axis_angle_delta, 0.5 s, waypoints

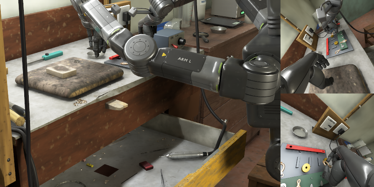R 584 -205 982, 4 -12 -99, 75 -66 11, 5, tips 18 32 106, 18 59 109, 7 45 62, -10 43 56, -22 42 51. L 653 26 1003, 0 0 -100, -20 98 0, 40, tips 15 -20 124, 21 -74 125, 4 -74 125, -12 -75 122, -28 -77 109. Base. Camera -160 1397 1458, 40 -84 -36, -90 -44 2

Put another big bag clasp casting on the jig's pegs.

right position: -2.1 0.5 -0.1; rotation: 0.01 0.07 1.00 58.0; gripper: 0.0; thumb: 0.0 0.3 -0.2; index: 0.1 -0.7 -0.4; middle: 0.0 -0.1 0.1; ring: 0.0 0.0 0.1; little: 0.0 0.0 0.0
left position: 0.0 -0.1 0.0; rotation: 0.99 0.16 0.07 0.1; gripper: 4.0; thumb: 0.0 0.0 0.0; index: 0.0 0.0 0.0; middle: 0.0 -0.1 0.0; ring: 0.0 0.0 0.0; little: 0.0 0.0 0.0
base: 0.0 0.0 0.0
